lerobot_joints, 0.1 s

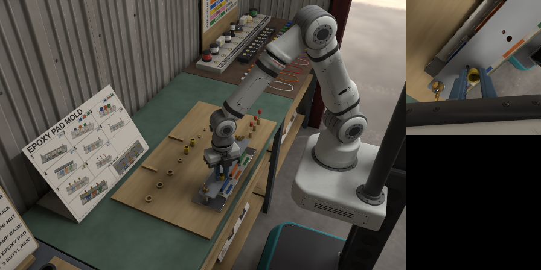R joints -39 23 121 0 37 82, 400 275 88, -1 0 -100, -69 -73 1, 20. Torso joints 512. Base. Camera 96 1122 986, 31 -71 -63, -92 -40 0
{"j1.pos": -38.8, "j2.pos": 22.6, "j3.pos": 121.1, "j4.pos": 0.3, "j5.pos": 36.7, "j6.pos": 82.0, "grip.pos": 18, "t1.pos": 511.9, "forward.pos": 0.0, "left.pos": 0.0, "turn_left.pos": 0.0}

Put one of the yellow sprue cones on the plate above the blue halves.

{"j1.pos": -38.8, "j2.pos": 22.8, "j3.pos": 121.1, "j4.pos": 0.3, "j5.pos": 36.5, "j6.pos": 82.0, "grip.pos": 31, "t1.pos": 511.8, "forward.pos": 0.1, "left.pos": 0.0, "turn_left.pos": 0.0}
